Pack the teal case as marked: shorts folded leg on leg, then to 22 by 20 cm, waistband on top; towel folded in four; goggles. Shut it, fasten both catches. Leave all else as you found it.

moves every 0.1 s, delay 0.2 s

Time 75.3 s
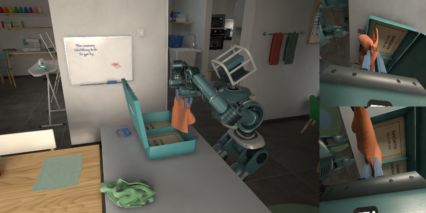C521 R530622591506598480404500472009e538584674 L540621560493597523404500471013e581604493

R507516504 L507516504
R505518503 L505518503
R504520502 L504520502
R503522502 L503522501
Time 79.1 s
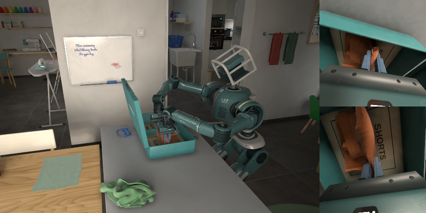C521 R499675583508598480404501471009e524611663 L509674552495597523404502471013e572629496

R489514498 L490515498500500499500
R493511499500500499500 L493511499500500498500
R495508499500500499500 L495508499
R497505499 L497505500
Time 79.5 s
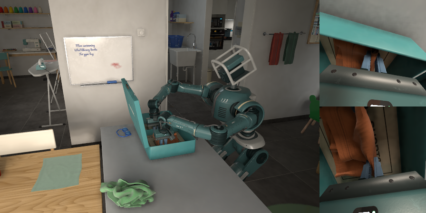C521 R494682582510598482404504471009e523616658 L503681551496597524404504471013e569632499

hold
hold
hold
L500500499500500500504
R499500500500500501504 L500501499500500501510
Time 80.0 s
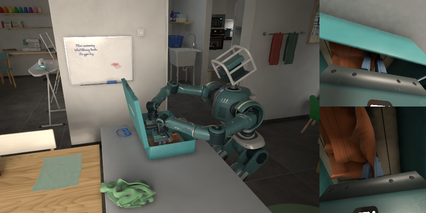C521 R492684582511598482405505471009e522618657 L502684551498597524404505471013e568633500

L499501499
R498500500499500502509 L499500500500500501500
R498500499499500502500 L498499500499500502497
R498499499499500502508 L498499500499500503506
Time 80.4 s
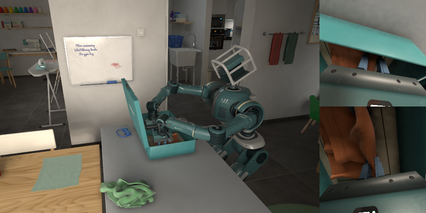C521 R492684582510598481404504471017e522618657 L502684551497597524404504471023e568634500

R498499499499500502500 L497500499499500503500
R497499499499500503511 L497500499499500503517
R496499499499500504500 L496499499499500503500
R495497498499500505506 L495497498499500505505
